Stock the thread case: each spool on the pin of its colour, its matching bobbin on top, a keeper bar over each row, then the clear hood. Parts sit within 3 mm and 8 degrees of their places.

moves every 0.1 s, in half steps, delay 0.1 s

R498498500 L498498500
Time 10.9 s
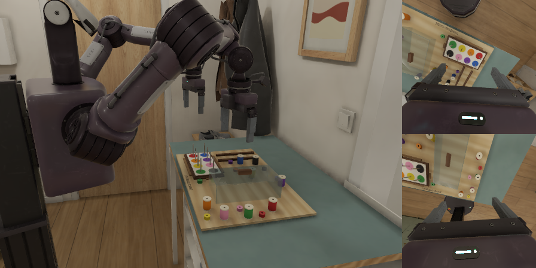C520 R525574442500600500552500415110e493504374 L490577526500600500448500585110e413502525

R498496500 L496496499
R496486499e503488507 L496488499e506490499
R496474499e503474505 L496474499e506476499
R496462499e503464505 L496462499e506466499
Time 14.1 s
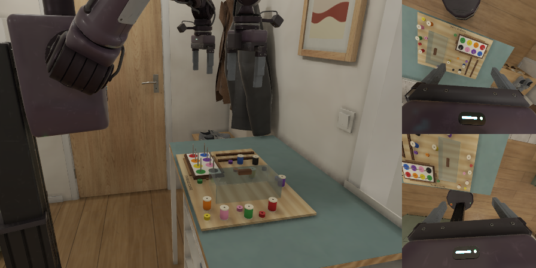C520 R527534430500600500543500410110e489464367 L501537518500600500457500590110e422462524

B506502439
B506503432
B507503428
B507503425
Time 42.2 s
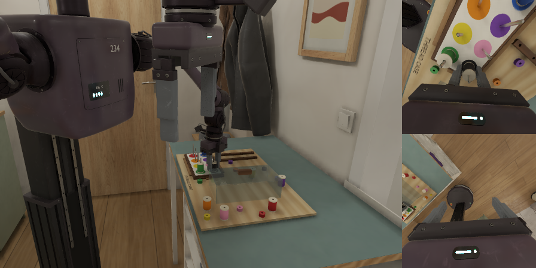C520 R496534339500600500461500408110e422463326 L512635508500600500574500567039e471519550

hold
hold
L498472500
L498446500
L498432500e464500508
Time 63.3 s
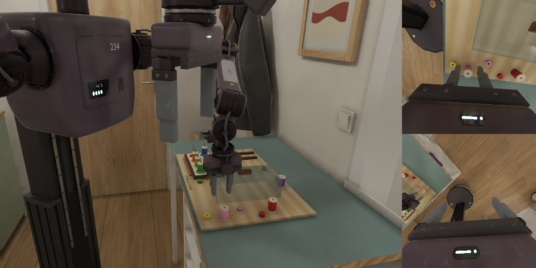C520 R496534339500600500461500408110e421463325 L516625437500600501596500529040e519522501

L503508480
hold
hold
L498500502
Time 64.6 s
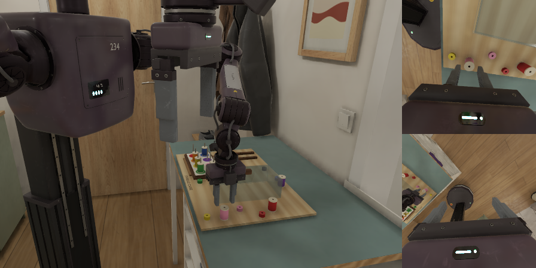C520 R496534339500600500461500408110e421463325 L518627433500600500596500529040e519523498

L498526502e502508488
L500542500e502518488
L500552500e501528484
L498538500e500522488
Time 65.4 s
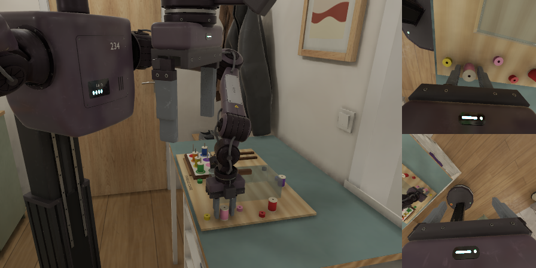C520 R496534339500600500461500408110e421463325 L518638433500600500596500529040e520528495

L498498502500500500460
hold
L500500502
hold
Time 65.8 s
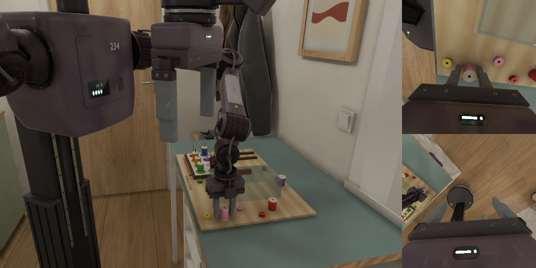C520 R496534339500600500461500408110e421463325 L518638433500600500596500529027e520528495

hold
L498500500
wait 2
L498482502
L498462502
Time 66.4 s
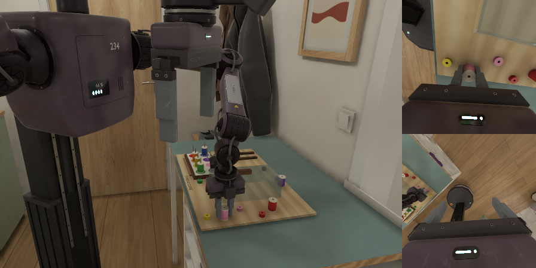C520 R496534339500600500461500408110e421463325 L518638433500600500596500529026e520528495

L498444502
L497434508e499466516
L495430532e492462539
L493432558e481460568
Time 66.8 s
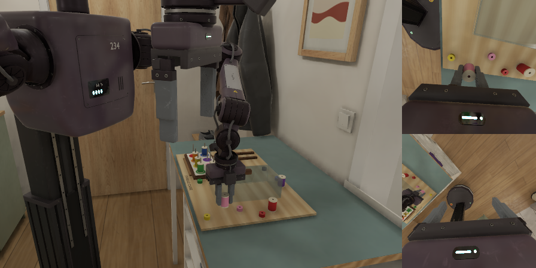C520 R496534339500600500461500408110e421462325 L517623436500600500596500529026e519520502

L490448586
L487466603
L487486607
L487500607
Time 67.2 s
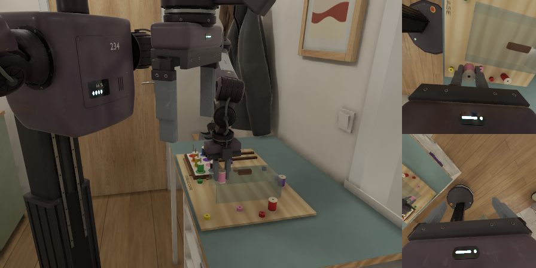C520 R495534339500600500461500408110e421463325 L515615457500600500596500529026e507516524

L487506607500500500500
L487506605
L487504607
L487502607
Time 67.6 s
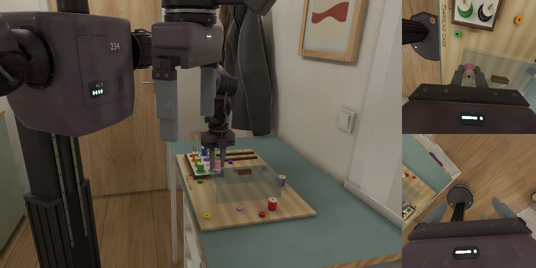C520 R496534339500600500461500408110e422463325 L513616481500600499596500529026e486518543

L487498607
L487496607e393510537
L487496603e401512526
L488498599e419500515
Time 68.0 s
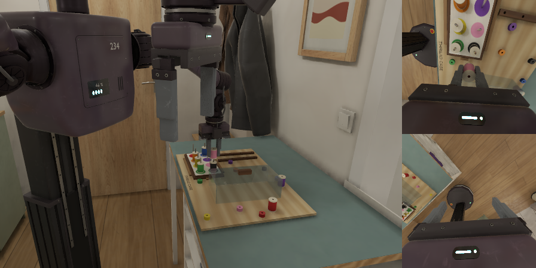C520 R496534340500600500461500408110e422463325 L511616505500600499596500529026e461520553

L490498588e440490509
L491498569e459488504
L493498543
L496498522
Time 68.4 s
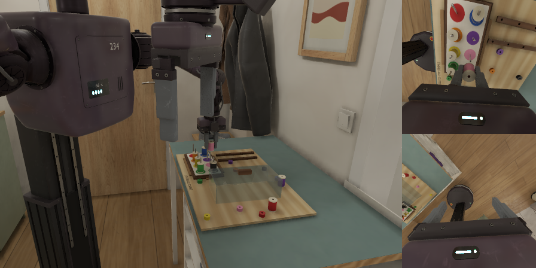C520 R496534340500600500461500408110e422463325 L509616521500600499596500529026e450518554

hold
L498498500
hold
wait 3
L496498497
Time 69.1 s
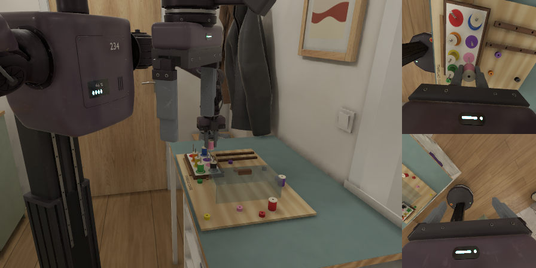C520 R496534340500600500461500408110e422463325 L509616521500600500596500529026e449518554

hold
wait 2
L498508500
L496518499
L496520499
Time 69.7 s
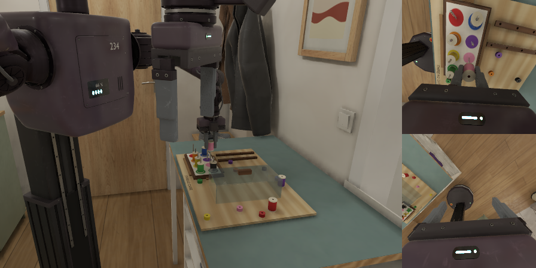C520 R496534339500600500461500408110e422463325 L509618521500600500596500529026e450517554

L498518500
L498510500
hold
hold
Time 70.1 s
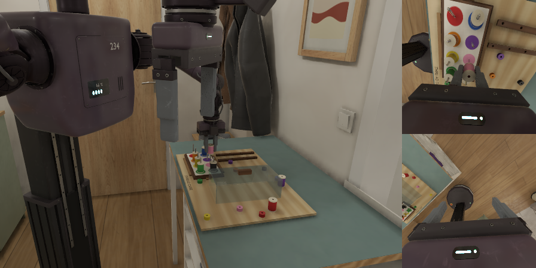C520 R496534340500600500461500408110e422463325 L509621521500600500596500529026e451517554

L496520499
L498542500
L498554500
L498554500
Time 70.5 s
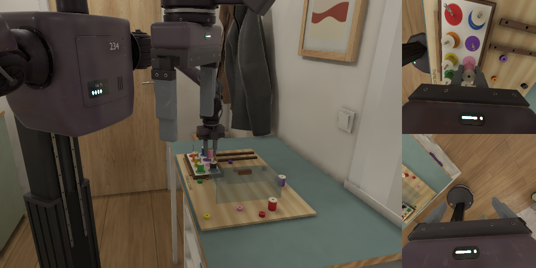C520 R496534339500600500461500408110e422463325 L509629521500600500596500529026e456517553

L498538500
L498516498500500500514
L496504499
hold
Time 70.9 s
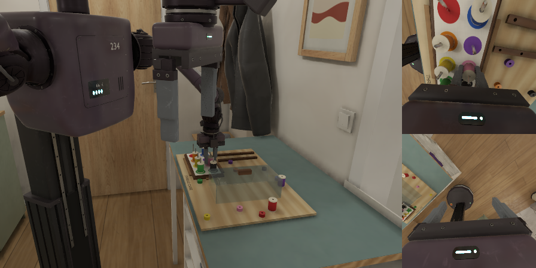C520 R496534339500600500461500408110e422463325 L509635522500600500596500529026e461517553

L496500499
hold
hold
hold
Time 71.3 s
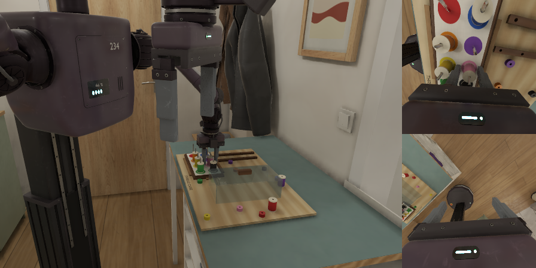C520 R496534340500600500461500408110e422463325 L509635522500600500596500529040e461517553

hold
L498472498
L498446498
L496432499
L496428499e463502504
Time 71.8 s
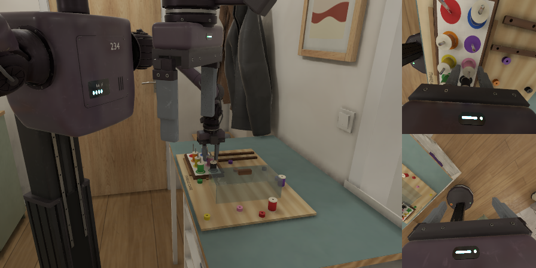C520 R496534339500600500461500408110e422463325 L509627521500600500596500529040e454516554

L507442495500496500500
L523464485500492500500
L549486471502486500500
L573500459502478500500
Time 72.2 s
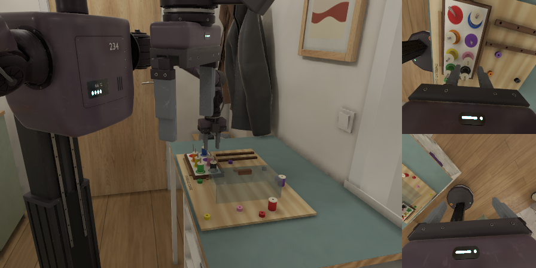C520 R495534339500600500461500408110e422463325 L511617520500600500595500532040e453517554

L587508451500474500500
L589512448500474500500
L589510450500474500500
L589504448500472498500
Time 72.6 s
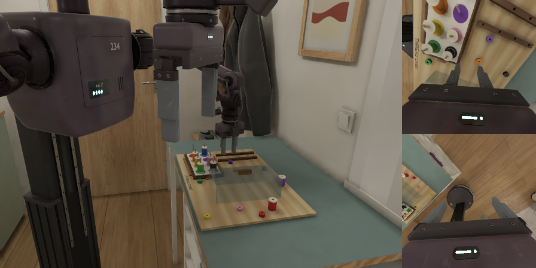C520 R496534339500600500461500408110e422463325 L532619509499600500586500551040e481518546

L589498448500472498500
L589496450500472498500e589498437
L589494450500472498500e582492430
L591488450500474498500e575498425
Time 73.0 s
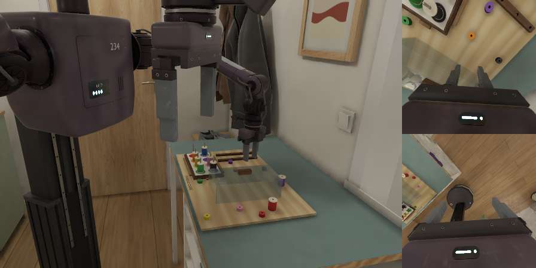C520 R496534339500600500461500408110e421463325 L550620499500600500574500567040e495518536

L585490451500474500500
L578492454500476500500
L561496463500482498500
L540504476500488498500
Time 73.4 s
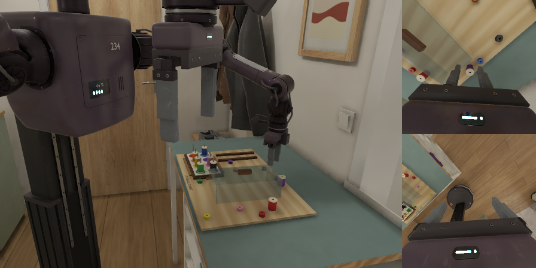C520 R496534339500600500461500408110e421463325 L572618487499600500558500581040e512519517

L520524489500492498500
L505540497
L498536500
L498522500
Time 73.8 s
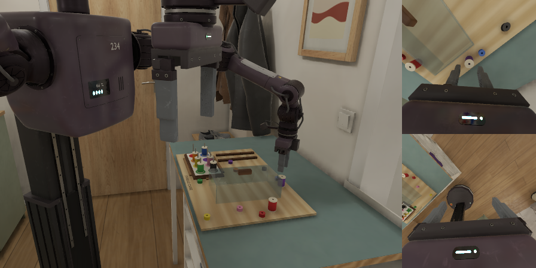C520 R496534339500600500461500408110e421463325 L576625485500600500554500584040e515523511

L498508500
hold
L496498499
hold
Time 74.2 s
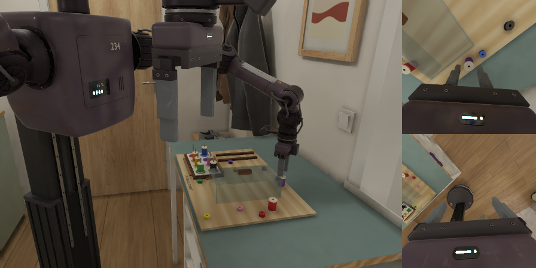C520 R496534339500600500461500408110e421463325 L577627485500600500554500584040e515524511

L496500499
L496508499
L496522499
L498540500
L498550500
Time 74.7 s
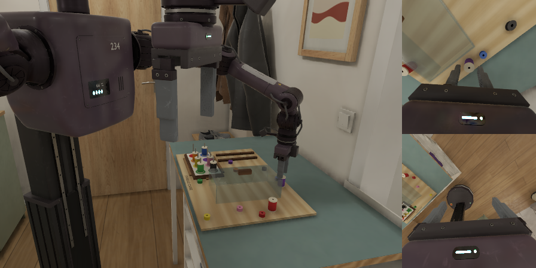C520 R496534339500600500461500408110e421463325 L576631485500600500554500584040e515527509

L496538497
L496518499
hold
hold
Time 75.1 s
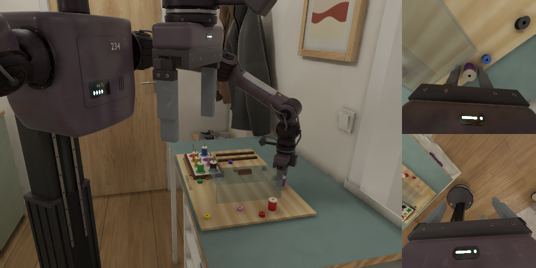C520 R496534339500600500461500408110e421463325 L577638485500600500554500584040e516530507

L496496499500500500460
L498498500
hold
hold
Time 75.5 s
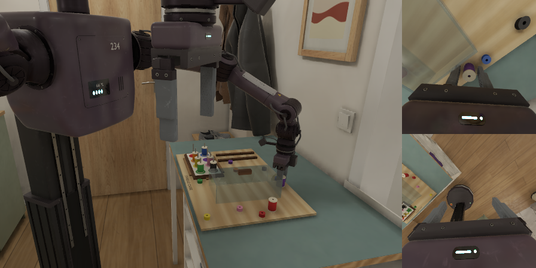C520 R496534339500600500461500408110e421463325 L577638485500600500554500584040e516530506

hold
hold
L496498499
hold
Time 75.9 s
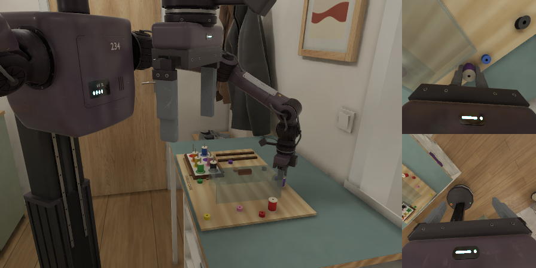C520 R496534339500600500461500408110e421463325 L577638485500600500554500584026e516530506

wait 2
L496468499e501480504
L496436499e499464516
L496410501e492456525
L489402504e492456527
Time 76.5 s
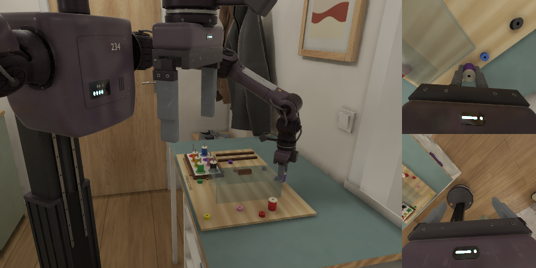C520 R496534339500600500461500408110e421463325 L577632485500600500554500584026e515526509

L471416516
L451442531
L430476547
L418502558
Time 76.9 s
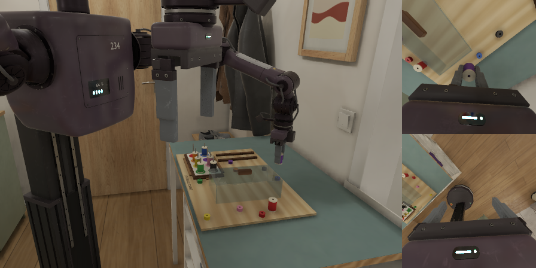C520 R496534339500600500461500408110e421463325 L569614490501600500554499584026e506517525

L411518561
L412526559
L412526557
L414522557
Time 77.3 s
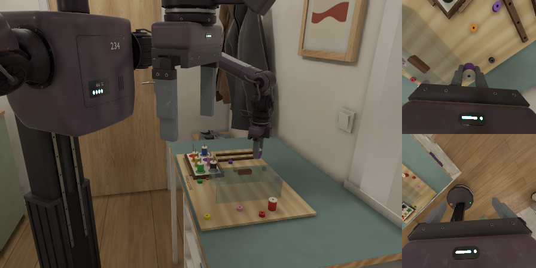C520 R496534340500600500461500408110e421463325 L550618503500600500554500584025e491518540

L414514559
L411504561
L412492559e407498538
Re506504503 L412482559e400502532
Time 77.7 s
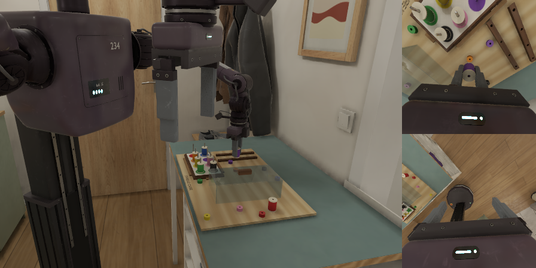C520 R496534339500600500461500408110e422463325 L534621515500600500554500584025e476517548

L412478559e395500524
L416476555e398494516
L428482547
L441490539
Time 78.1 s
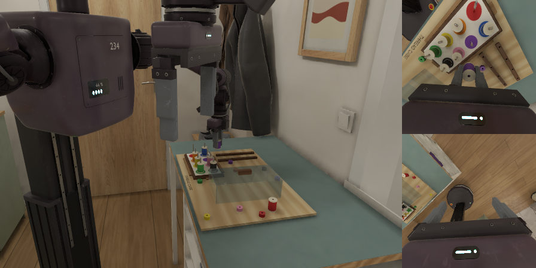C520 R495534340500600500461500408110e422463325 L513616530500600500554500584025e448516554

L464496525
L482500511
L491500503
L496500501
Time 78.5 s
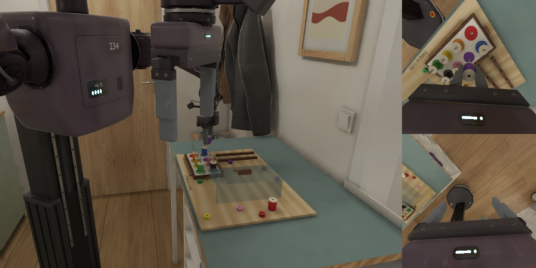C520 R496534339500600500461500408110e422463325 L506616534500600500554500584025e442515554

hold
hold
L498508498
L498518498
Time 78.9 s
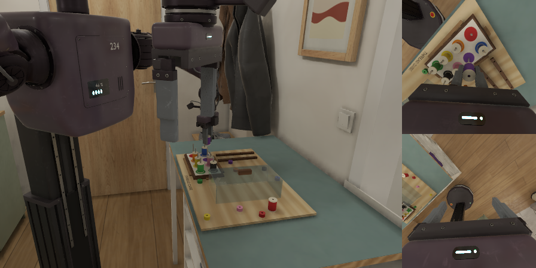C520 R496534339500600500461500408110e422463325 L506616535500600500554500584025e442515554

L498520500
L498518500
L496510499
hold
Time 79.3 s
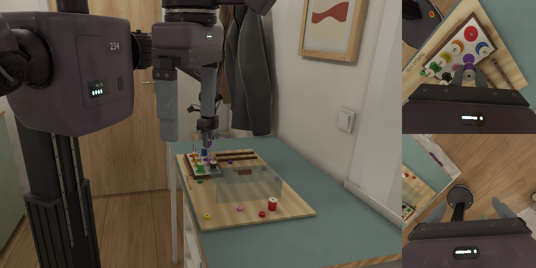C520 R496534339500600500461500408110e422463325 L506621535500600500554500584025e444515554

L496498499
hold
L498502500
L498520500e510508502
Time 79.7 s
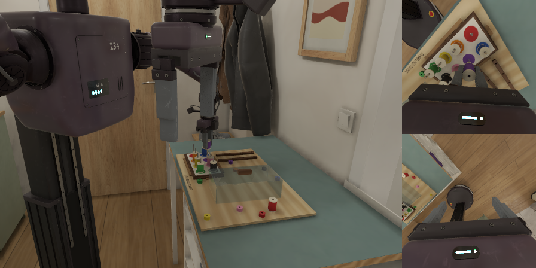C520 R496534339500600500461500408110e422463325 L506621535500600500554500584025e444515554

L498540498e520512501
L498552498
L498554500
L498538500
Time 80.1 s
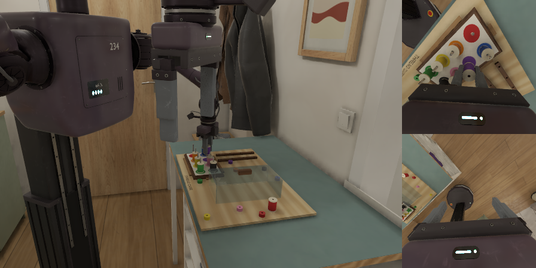C520 R496534340500600500461500408110e422463325 L506629534500600500554500584025e448517554

L498516500498500500515
L496504499
hold
hold
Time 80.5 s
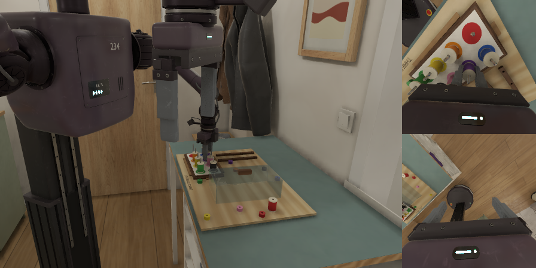C520 R496534339500600500461500408110e422463325 L506635535500600499554501584025e452517554

hold
hold
hold
L498498498
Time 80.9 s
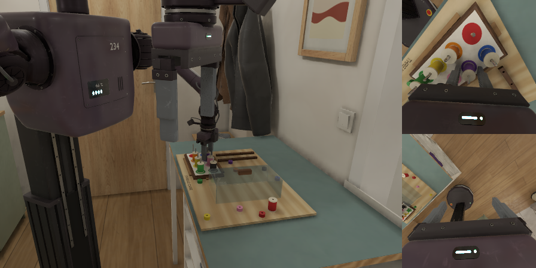C520 R496534340500600500461500408110e422463325 L506635534500600499554501584040e452517554

hold
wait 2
L498472500502500498500
L498446500
L496432499e461498502
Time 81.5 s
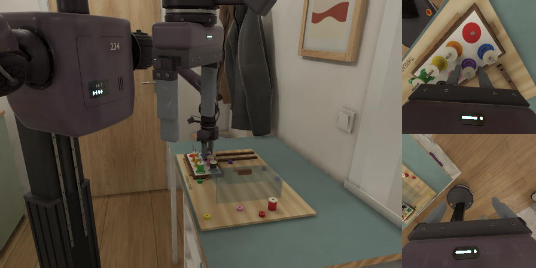C520 R496534340500600500461500408110e422463325 L506629534500600500554500584040e448516554

L496430497
L502444490
L510464477500502502500
L528486452500504502500
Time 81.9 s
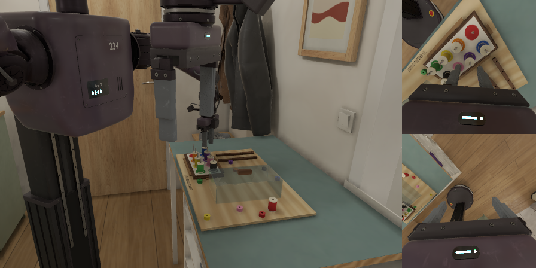C520 R495534339500600500461500408110e422463325 L507617532500600500555500584040e444516554

L542500428500506500500
L548508415500508500500
L549510409500508500500
L549506409500508500500
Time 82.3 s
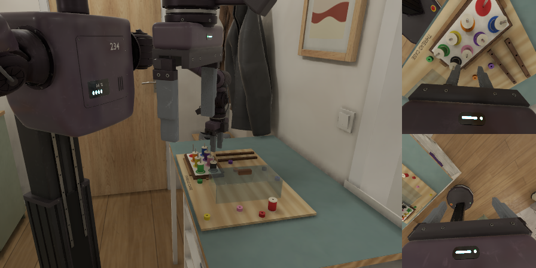C520 R496534339500600500461500408110e422463325 L518619514500600500559500581040e464517552

L547500410500508500500
L549492411500508498500
L551484411500506498500
L549480409498506500500
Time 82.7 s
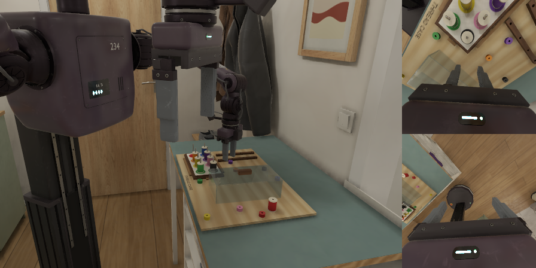C520 R496534339500600500461500408110e422463325 L530618495500600501564499577040e484518544

L549478409498508500500e588494441
L551484409500508500500e584492432
L551488409500508498500e581492426
L549496411500508500500
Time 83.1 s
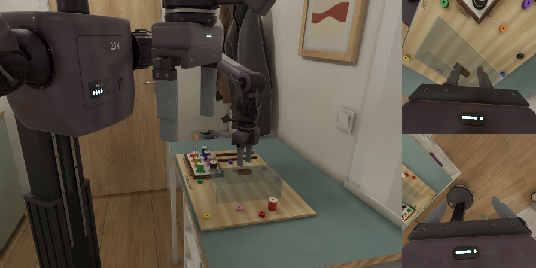C520 R496534339500600500461500408110e422463325 L541615474500600500568500573040e502517530

L551502411500508500500
L547512410500508500500
L547522412500508498500
L540542425500506498500
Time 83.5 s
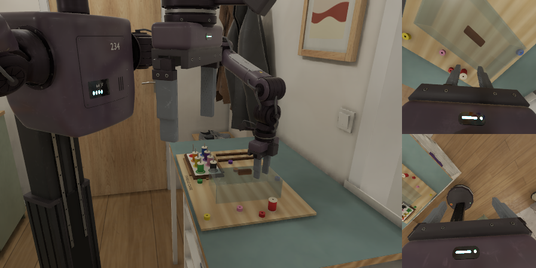C520 R496534339500600500461500408110e421463325 L553618454500600501572500569040e515519510

L534552441498504498500
L520540465
L509522483500502498500
hold
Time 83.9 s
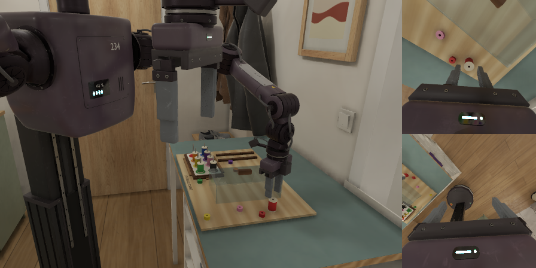C520 R496534339500600500461500408110e421463325 L558627445500600501574500567040e519524499

L498500500
L498498500498500500500
hold
L498500502
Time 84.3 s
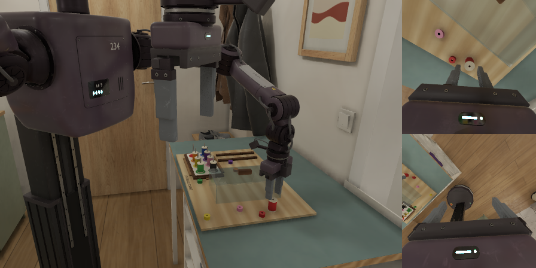C520 R495534339500600500461500408110e421463325 L558627445500600500574500567040e519524499

L498510502
L498522502
L498540502
L498552502e504522472
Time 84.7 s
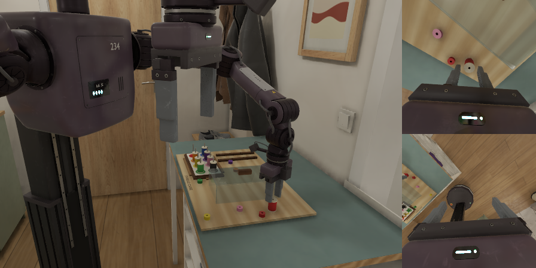C520 R496534339500600500461500408110e421463325 L559631445500600500574500567040e519525498

L498540502
L498518500
hold
hold
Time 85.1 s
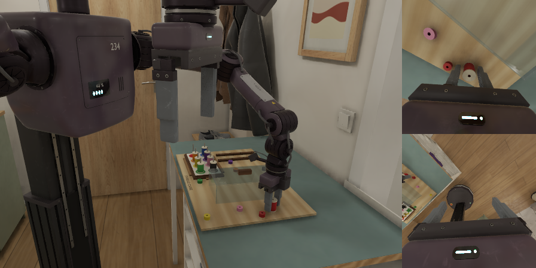C520 R496534339500600500461500408110e421463325 L558638445500600500574500567040e520529495

L498498500500500500460
hold
hold
hold
